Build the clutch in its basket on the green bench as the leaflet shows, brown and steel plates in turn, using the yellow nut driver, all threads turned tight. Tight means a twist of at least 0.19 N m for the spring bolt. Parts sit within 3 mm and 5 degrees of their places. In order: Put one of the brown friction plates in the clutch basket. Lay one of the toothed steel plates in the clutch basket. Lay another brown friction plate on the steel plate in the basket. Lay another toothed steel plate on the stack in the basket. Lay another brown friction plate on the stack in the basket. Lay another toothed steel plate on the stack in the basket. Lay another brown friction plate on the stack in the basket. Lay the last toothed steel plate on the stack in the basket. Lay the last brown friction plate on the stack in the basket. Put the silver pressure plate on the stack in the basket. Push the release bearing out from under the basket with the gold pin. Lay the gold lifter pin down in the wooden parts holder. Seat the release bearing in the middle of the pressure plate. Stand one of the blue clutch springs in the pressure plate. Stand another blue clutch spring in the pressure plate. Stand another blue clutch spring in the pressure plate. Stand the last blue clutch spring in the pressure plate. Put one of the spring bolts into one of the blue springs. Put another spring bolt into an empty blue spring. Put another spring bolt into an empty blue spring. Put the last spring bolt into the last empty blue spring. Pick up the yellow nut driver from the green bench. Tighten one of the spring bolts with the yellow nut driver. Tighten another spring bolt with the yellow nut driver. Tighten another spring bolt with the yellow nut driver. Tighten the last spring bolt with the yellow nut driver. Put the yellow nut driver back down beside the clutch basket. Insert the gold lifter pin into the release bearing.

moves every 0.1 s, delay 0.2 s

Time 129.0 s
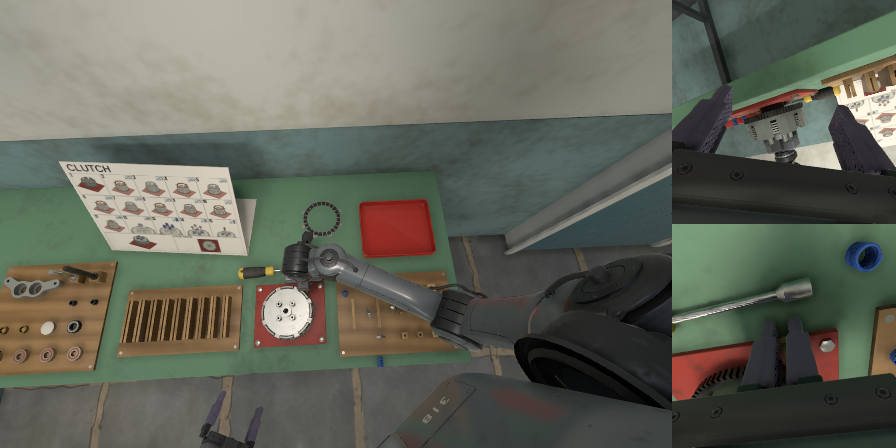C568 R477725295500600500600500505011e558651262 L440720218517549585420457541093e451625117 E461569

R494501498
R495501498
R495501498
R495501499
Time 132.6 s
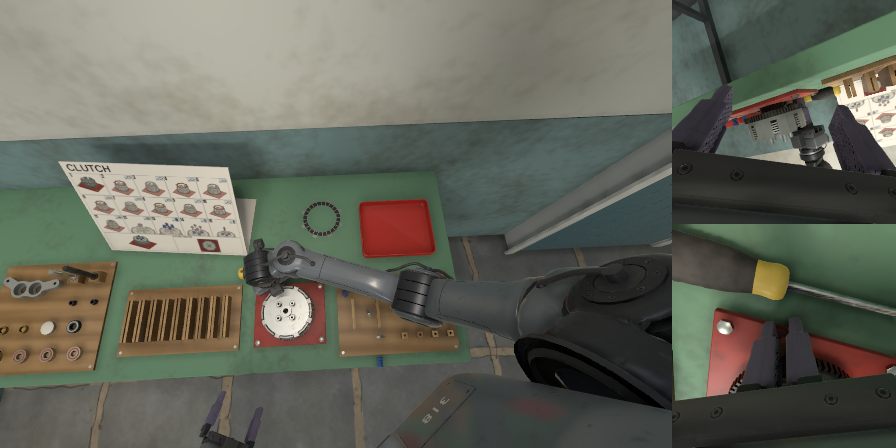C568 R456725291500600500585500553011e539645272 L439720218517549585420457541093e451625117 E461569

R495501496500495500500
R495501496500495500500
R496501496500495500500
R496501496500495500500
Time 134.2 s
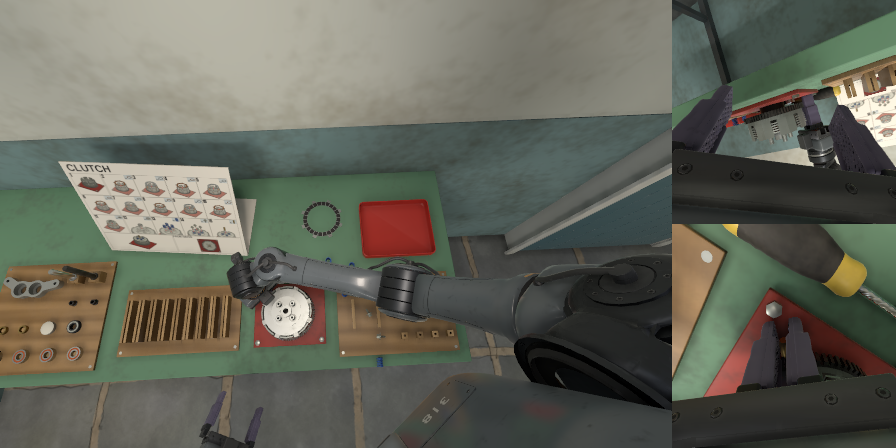C568 R449725284500600500568500574011e531642274 L439720218517549585420457541093e451625117 E461569

R497501496
R496501495
R496501495
R497501495
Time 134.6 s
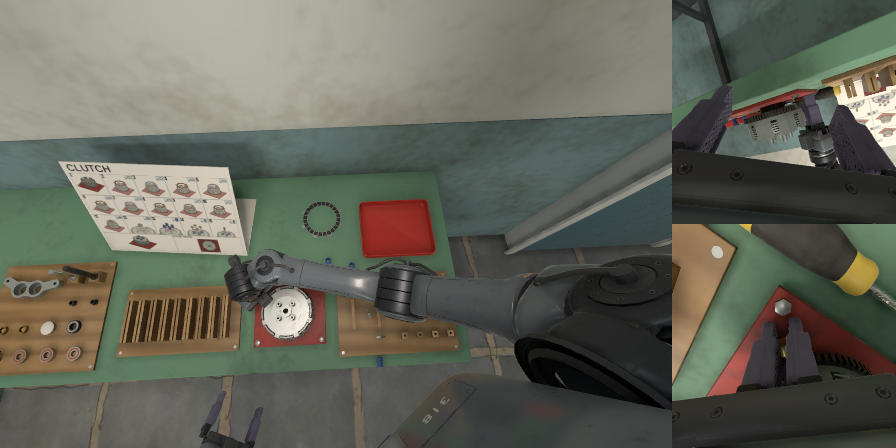C568 R447725283500600500567500574011e530641273 L439720218517549585420457541093e451625117 E461569

R497501495
R496501495
R496501495
R497501495
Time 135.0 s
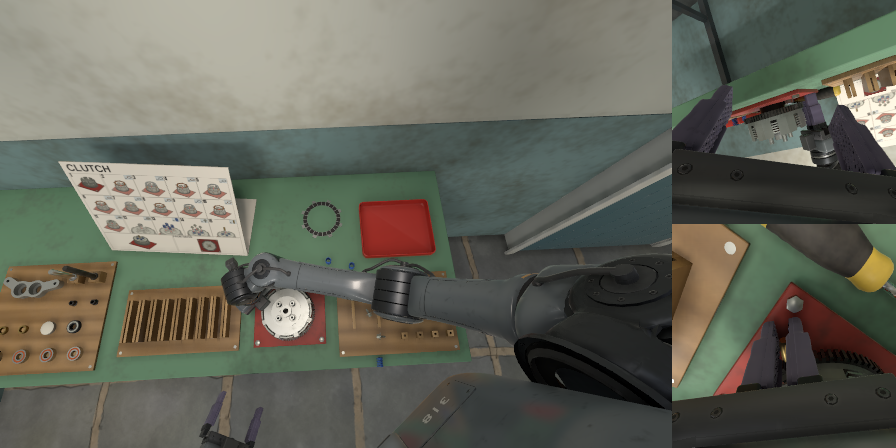C568 R446725281500600500567500574011e528640272 L440720218517549585420457541093e451625117 E461569

R498501494
R498501494
R497501494
R497501494
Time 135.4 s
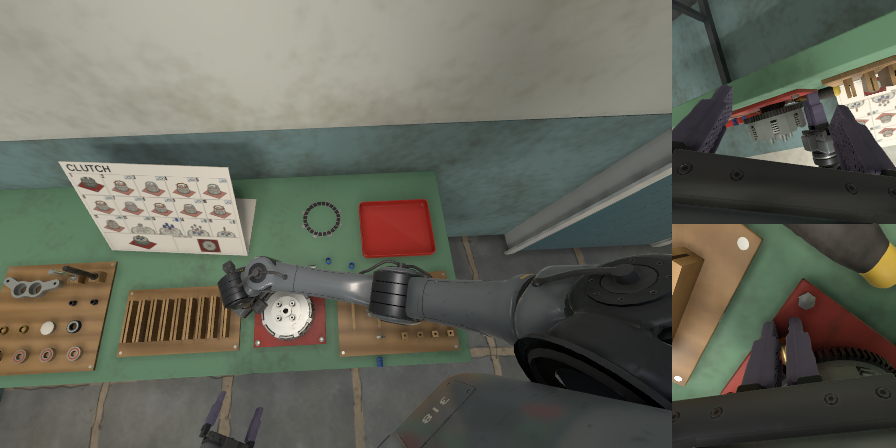C568 R444725279500600500567500574011e527640272 L439720218517549585420457541093e451625117 E461569

R498501494
R499501494
R499501494
R499501495
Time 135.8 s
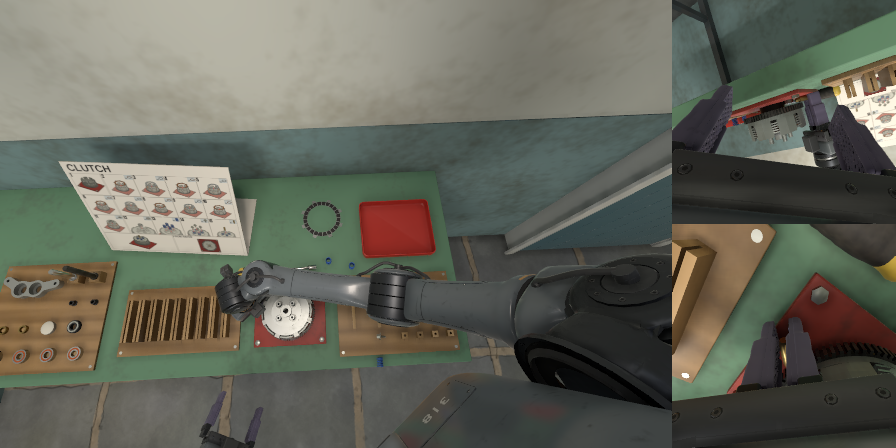C568 R443725276500600500567500574011e526640271 L439720218517549585420457541093e451625117 E461569

R499501496
hold
hold
hold
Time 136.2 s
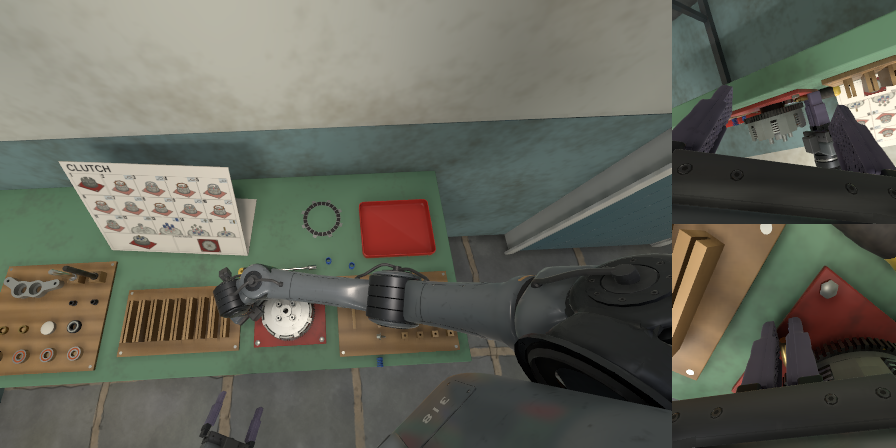C568 R443725275500600500567500574011e526640270 L440720218517549585420457541093e451625117 E461569

R500501500500500500510
R500501500500500500507
hold
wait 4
Re498498504
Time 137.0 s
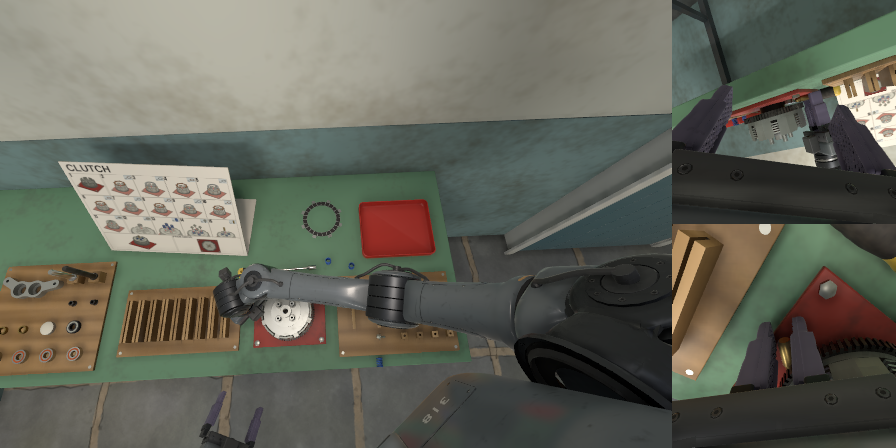C568 R443725275500600500567500574018e526640270 L439720218517549585420457541093e451625117 E461569

Re496496507
R500497499 L498498502500501504460
R500488499 L497495506499502511460
R500477500 L495491511497503519460
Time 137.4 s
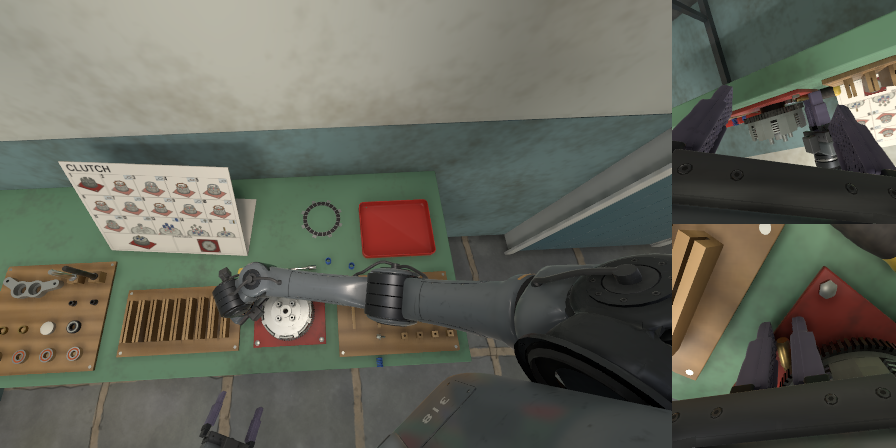C568 R443725275500600500567500574018e525639272 L439720218517549585420456541093e451624117 E461569

R501468502501501500500 L493487518496505527500
R505463505504503501500 L491484522494506532460
R512463509508507502500 L490483524492506534460
R523467516512513503540 L492483525490507533465
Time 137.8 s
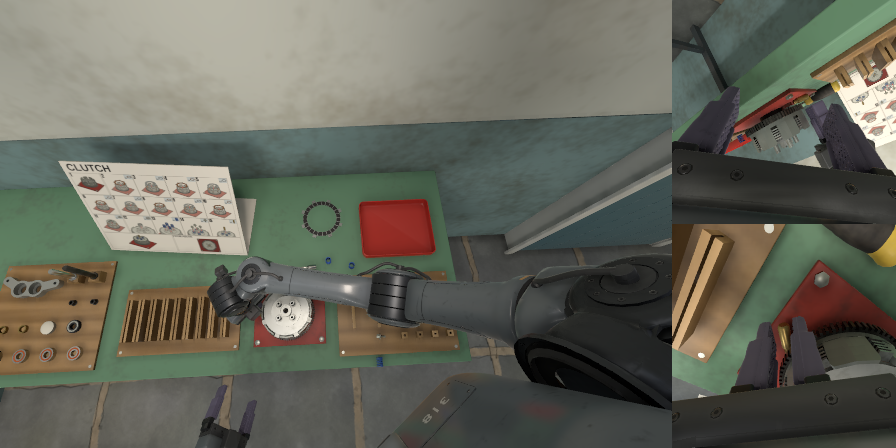C568 R443713275499600501568499573018e529642269 L437715224504557582441435548066e452623115 E461569

R534470521517520505540 L493483528488507532500
R544473523518525507540 L493484530486508530500
R553475522516528509540 L496486531483509527500
R558477519512530511540 L497488531480509524500
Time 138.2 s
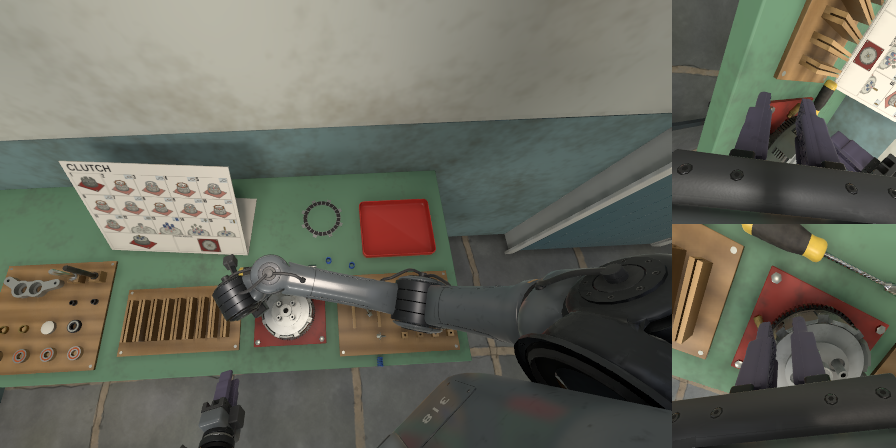C568 R455699282496597522584491554028e547647272 L433708236482566573483425564024e454627119 E461569

R562481516507532512540 L499490532478510521500
R564485512501532512530e566494511 L502492533475513515500
R566488507496532511500e568492496 L505494535472516510500
R565492503492532510500e566492475 L507497535471518505500e486524564
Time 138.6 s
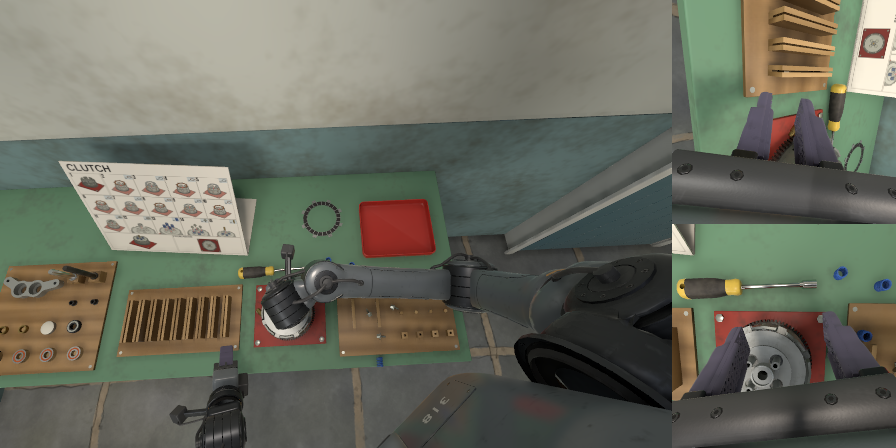C568 R480689290494592539599502510085e575647279 L432703250467577554518448584024e454639136 E461569

R564496498487531507500e560493451 L510499533472519499500e504522564
R562499494484529505500e548493426 L512501530474519493500
R560500492482527503500e525492403 L514503528475521488500
R555502492482524501500e499490402 L514506525478520486500
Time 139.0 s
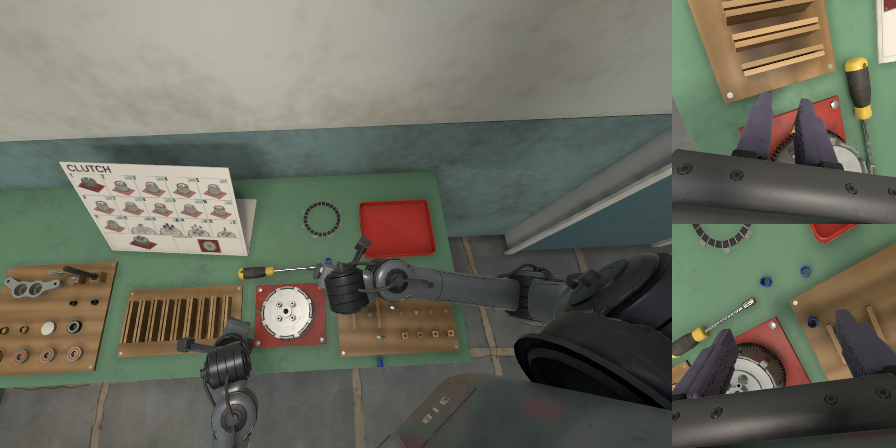C568 R509686290497597526592513463094e600644258 L436702265475593527544486589024e456649164 E461569

R541503493485518500500e484490427 L511512520484516488500
R525502495490511499500e483494459 L507516513490511491500
R510501497 L504518506
R502501499 L502515502
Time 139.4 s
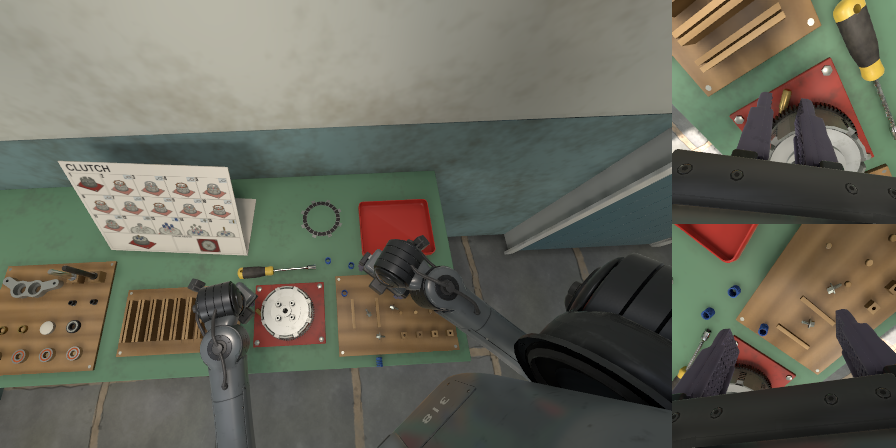C568 R529686287499600502575502434094e596640224 L441706275497600502566500575024e467650188 E461569

L500508499500500500500
hold
hold
hold
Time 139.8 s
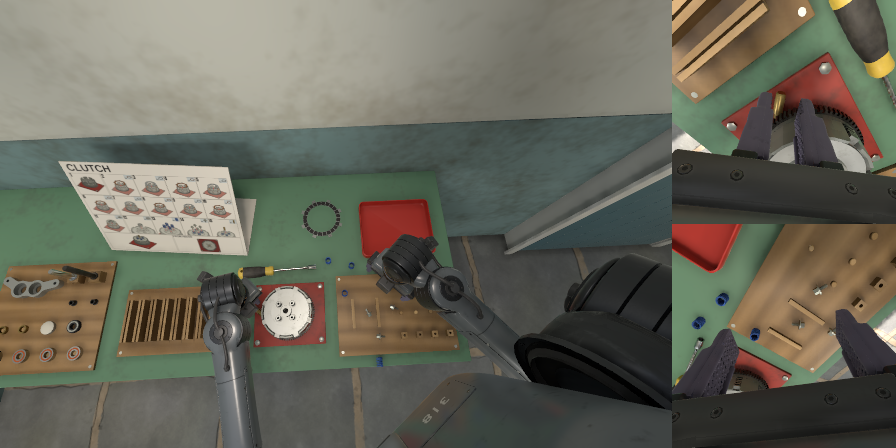C568 R531687287500600500574500433094e596640224 L442711276500600500568500574024e467651189 E461569

L500504500
R500500500 L500509500
L499515500
L499519500
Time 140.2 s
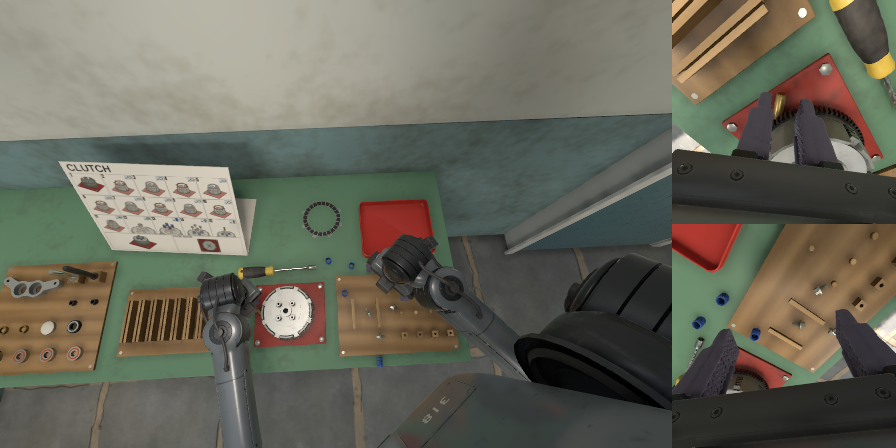C568 R531687287500600500574500433094e596640225 L442712276500600500567500574024e467650189 E461569

L500520500
L500517500
L500513500
L500510500
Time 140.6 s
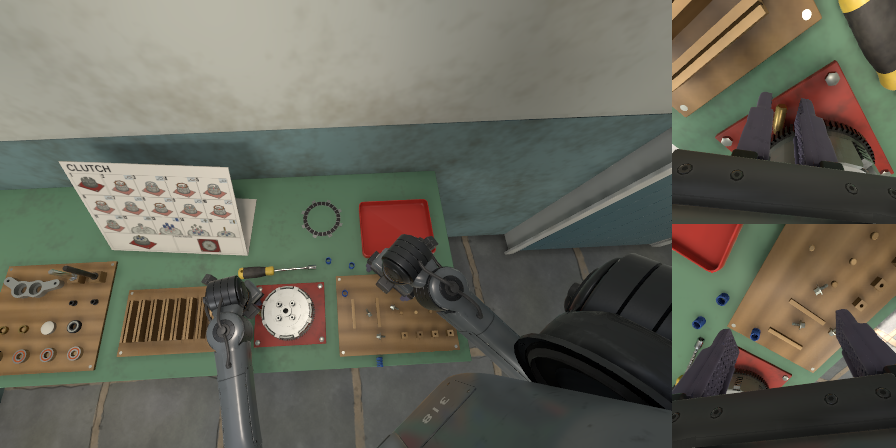C568 R531687287500600500574500433094e596640225 L442720276500600500567500574024e466650190 E461569

L500507500
L500504500
L500502500
hold
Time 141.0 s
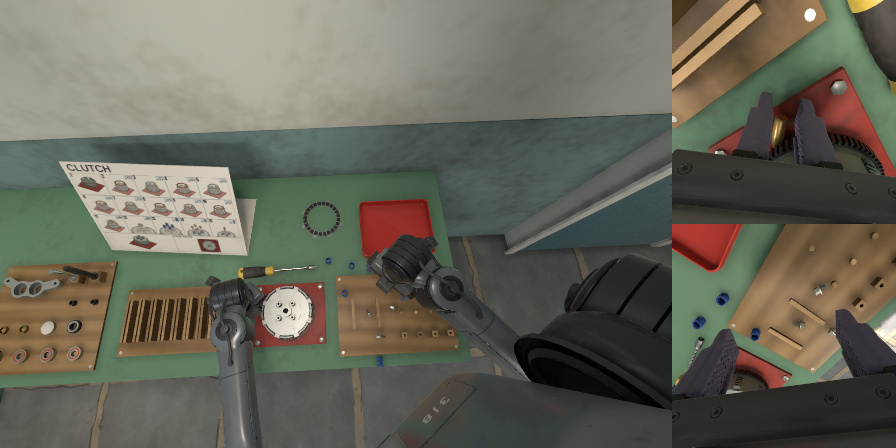C568 R531687287500600500574500433094e596640225 L442724275500600500567500574024e466650190 E461569

hold
hold
L500500500500499500476
hold
hold
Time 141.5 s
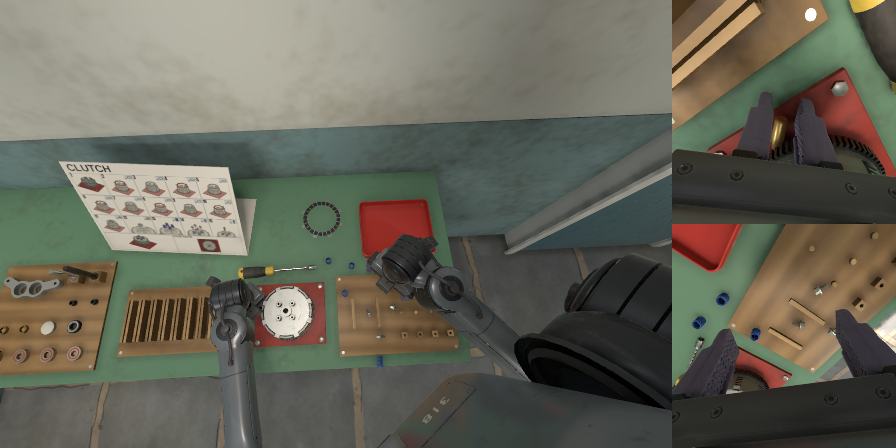C568 R531687287500600500574500433094e596640225 L442724276500600500567500574024e466650190 E461569

hold
hold
hold
hold
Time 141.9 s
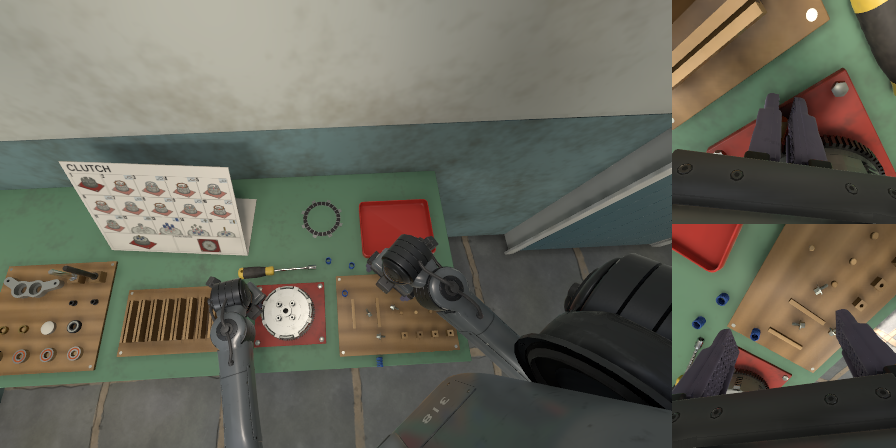C568 R531687287500600500574500433094e596640225 L442724276500600500567500574012e466650190 E461569

hold
L500500499500498500500
L501500496500495500500
L501500494500493500500
L501500494500492500500
L501500495500491500500
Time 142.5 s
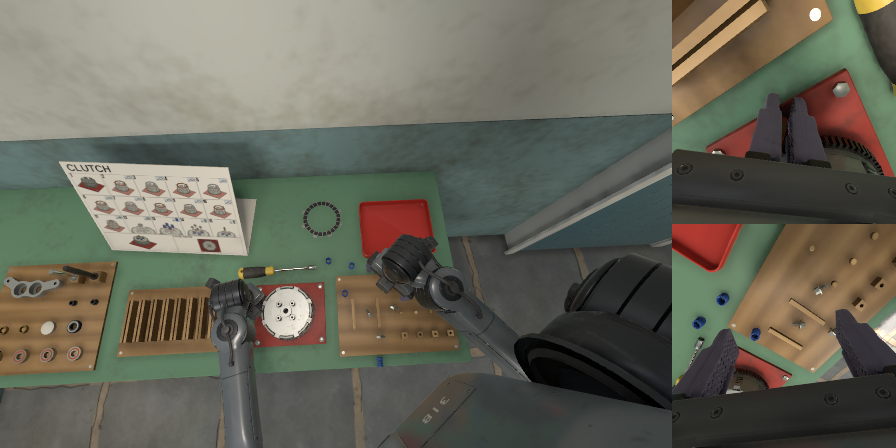C568 R531687287500600500574500433094e596640224 L442724275500600500563500578011e467650189 E461569

L501500495500490500500
L501500494500491500500
L501501494500491500500
L501500494500490500500
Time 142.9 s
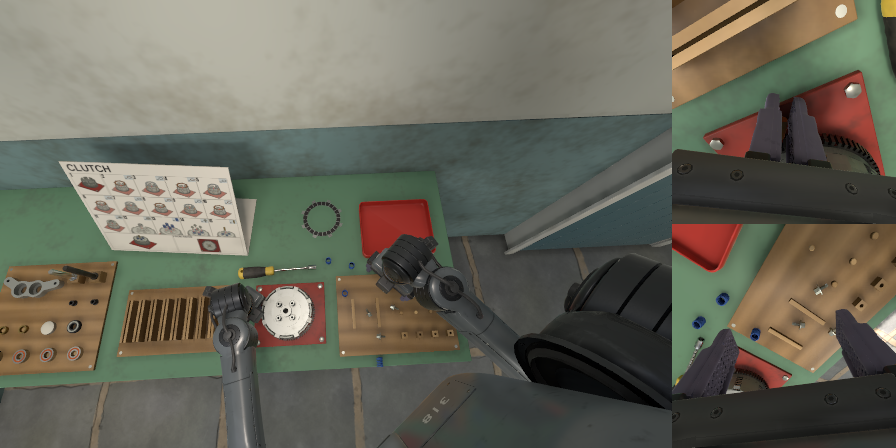C568 R531687287500600500574500433094e596640225 L442724272500600500551500586011e468651187 E461569

L502500495500490500500
L502500495500490500500
L502500494500490500500
L502500494500490500500
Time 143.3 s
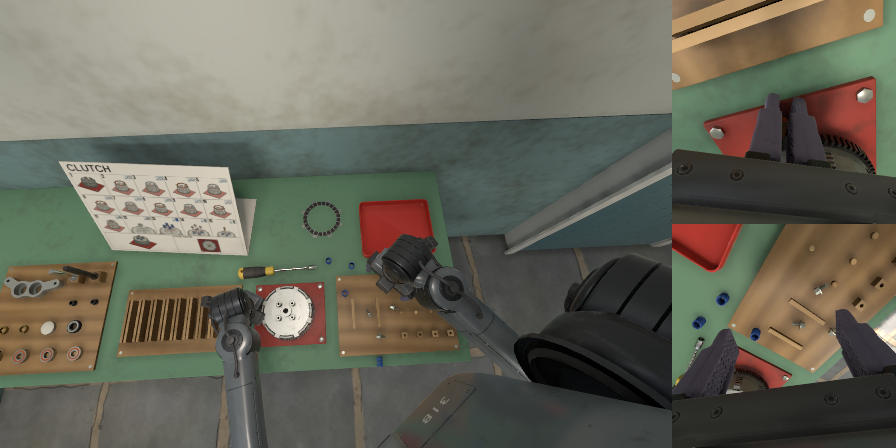C568 R531687287500600500574500433094e596640225 L443724270500600500538500592011e469651185 E461569

L501500495500490500500
L501500495500490500500
L502500495500489500500
L502500495500489500500
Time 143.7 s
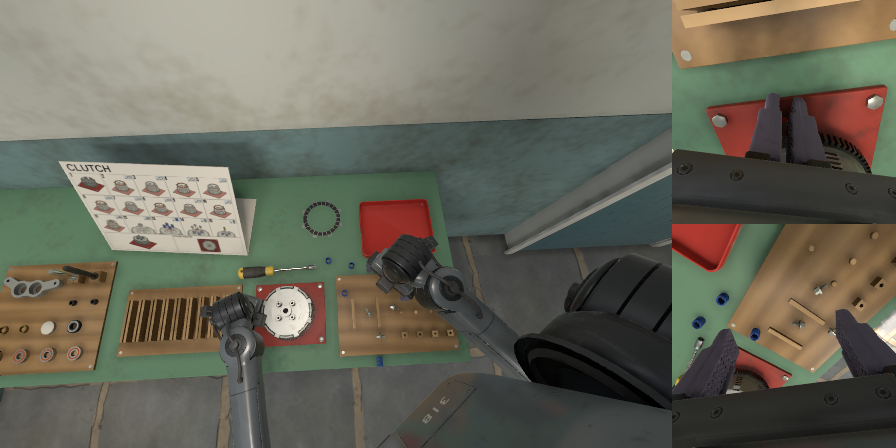C568 R531687287500600500574500433094e596640225 L444724267500600501523499597011e471651182 E461569

L502500495500489500500
L502500495499488500500
L503500495499488500500
L503500495500488500500
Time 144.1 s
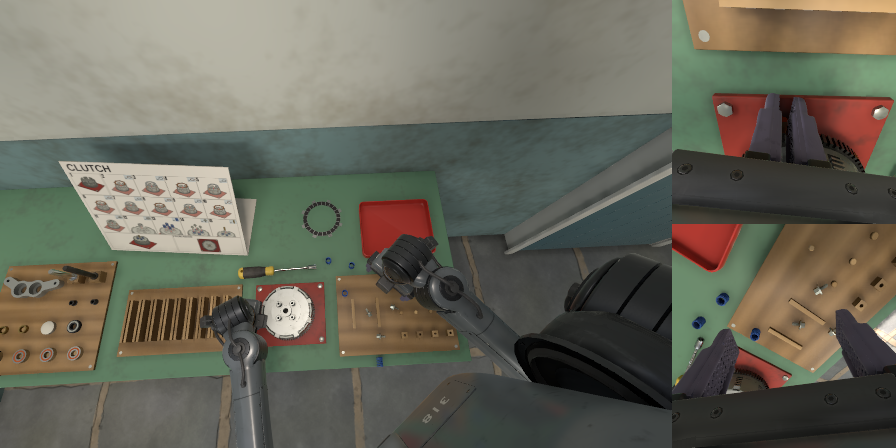C568 R531687287500600500574500433094e596640225 L445724265500600501506499600011e472651181 E461569

L503500495500487500500
L503500495500486500500
L503500496500486500500
L503500496500485500500e506500500
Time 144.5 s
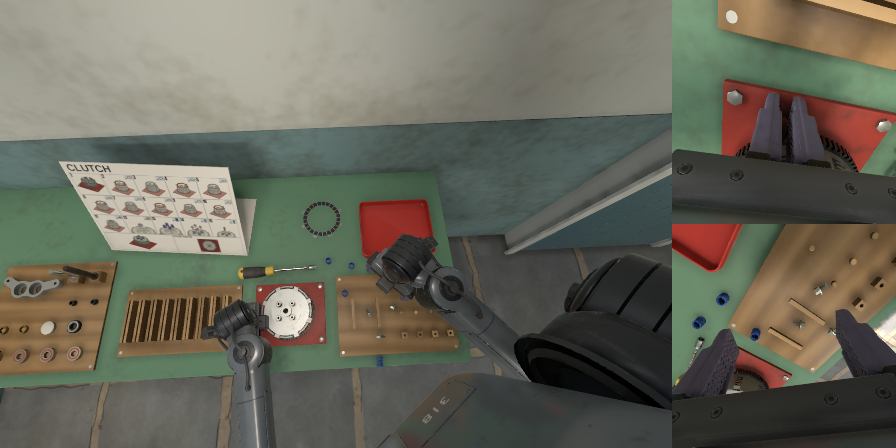C568 R531687287500600500574500433094e596640225 L446724263500600500487500599011e474651179 E461569

L503500496500486500500e506500501
L502500499500490500500
L500500502
L498500504
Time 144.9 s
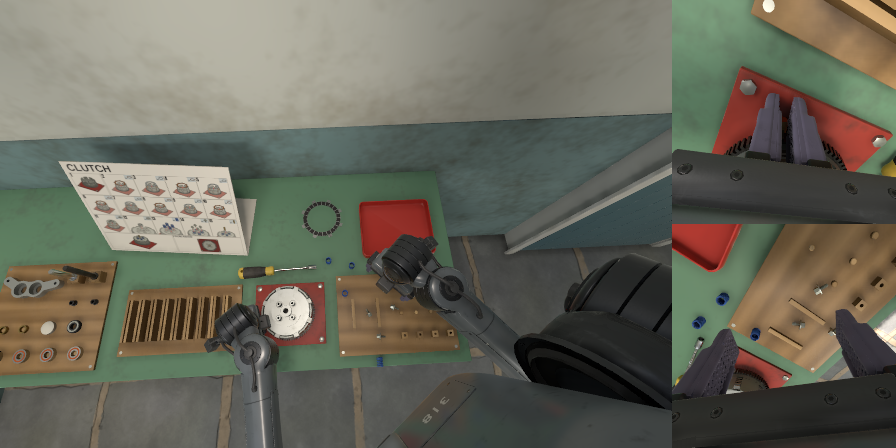C568 R531687287500600500574500433094e596640225 L447724261500600501466500594011e476651179 E461569

L498500505500502500500
L498500505500504500500
L498500505500505500500
L498500506500505500500
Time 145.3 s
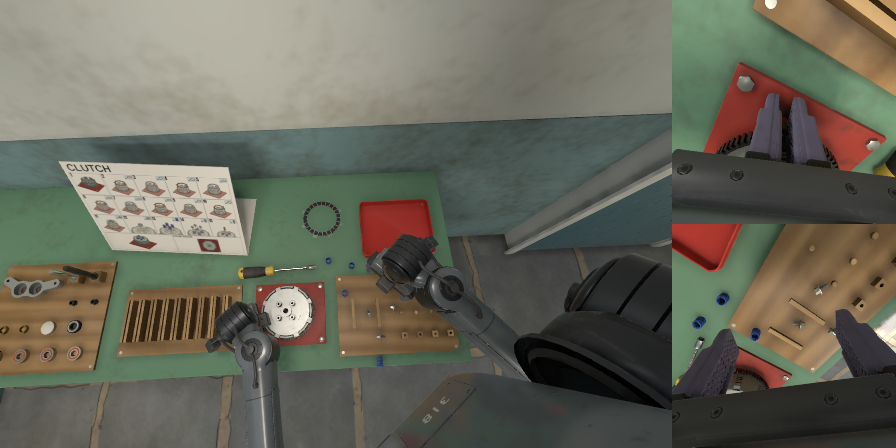C568 R531687287500600500574500433094e596640225 L447724263500600500466500594011e475651181 E461569

L498500505500505500500
L499500505500505500500
L499500504500506500500
L499500505500507500500
